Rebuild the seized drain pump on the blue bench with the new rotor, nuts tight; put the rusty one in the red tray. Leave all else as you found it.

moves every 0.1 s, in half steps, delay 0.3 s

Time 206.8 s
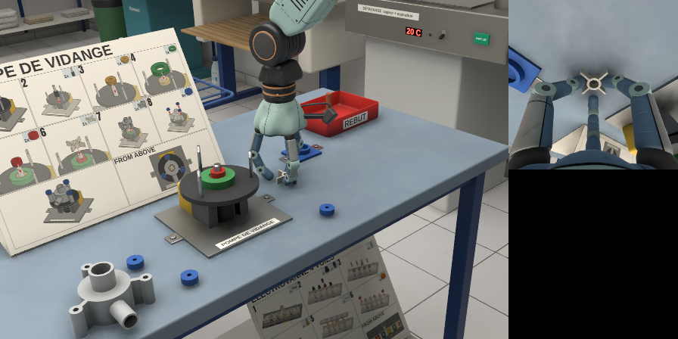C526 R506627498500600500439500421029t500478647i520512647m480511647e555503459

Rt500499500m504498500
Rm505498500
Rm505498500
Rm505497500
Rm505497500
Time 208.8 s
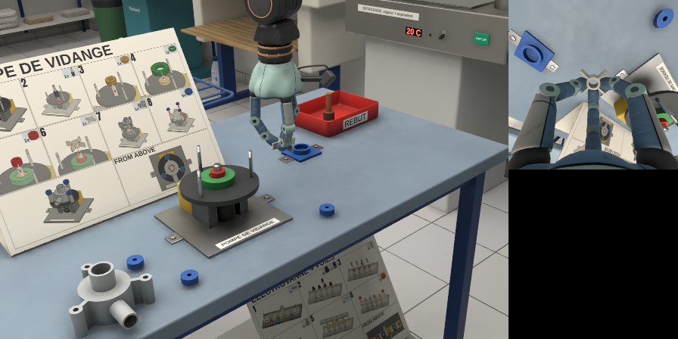C526 R504606496500600500439500421012t500482646i516510646m495503645e561493452

R422492416
R426504418t500507497i492492495m504498497
R439514432i494493496m503498498
R455524449t500506497m502499498
R474530473t500507497i493492496m504498498
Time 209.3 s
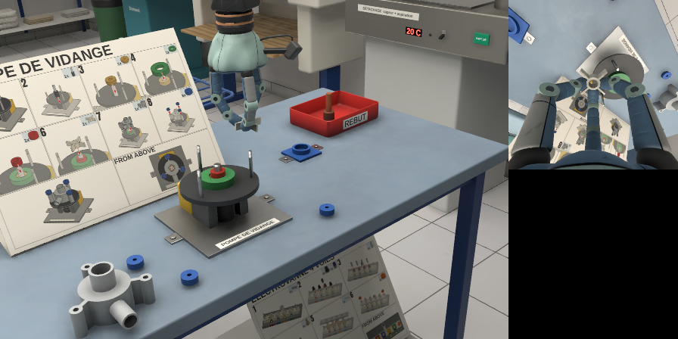C526 R487592478500600500439500421011t500482646i515509646m495503645e557490442

R488530489t500506497i494492496m503499498
R498522499m503499499
R502510501m502499499
hold
R500500500
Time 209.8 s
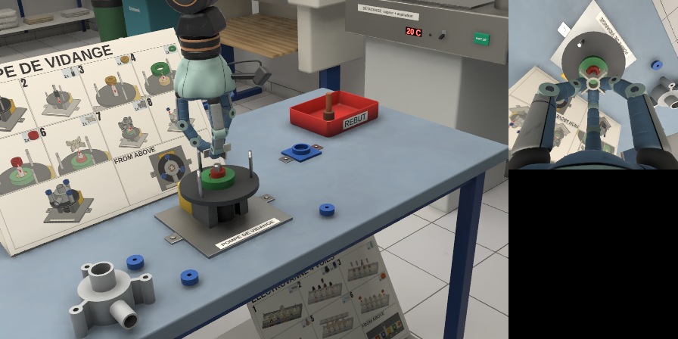C526 R476598466500600500439500421012t500482646i516509646m495503645e549496439

hold
R498502499
R498506499
R498510499
R498512499
R500512500
